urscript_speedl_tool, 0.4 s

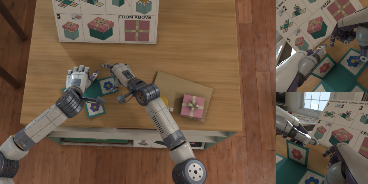R -118 1274 439, -59 80 12, -32 -37 87, 52, tips 17 2 121, 15 95 126, 6 44 74, -10 40 66, -21 39 60. L -206 1254 394, 0 99 11, -3 11 -99, 0, tips 65 -96 80, 23 -80 105, 5 -84 111, -14 -79 106, -31 -69 91. Base. Camera 2023, 1 96 28, 100 -1 0

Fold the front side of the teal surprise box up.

speedl(in_tool([0.000, 0.000, 0.000, 0.00, 0.00, 0.00]), a=5) # right
rq_move(80) # right
set_thumb([0.000, 0.000, 0.000]) # right
set_index([0.000, 0.000, 0.000]) # right
set_middle([0.000, 0.000, 0.000]) # right
set_ring([0.000, 0.000, 0.000]) # right
set_little([0.000, 0.000, 0.000]) # right
speedl(in_tool([0.036, 0.116, 0.043, 0.01, 0.00, 0.01]), a=5) # left
rq_move(255) # left
set_thumb([0.000, 0.000, 0.000]) # left
set_index([0.000, 0.000, 0.000]) # left
set_middle([0.000, 0.000, 0.000]) # left
set_ring([0.000, 0.000, 0.000]) # left
set_little([0.000, 0.000, 0.000]) # left
set_base([0.000, 0.000, 0.000])
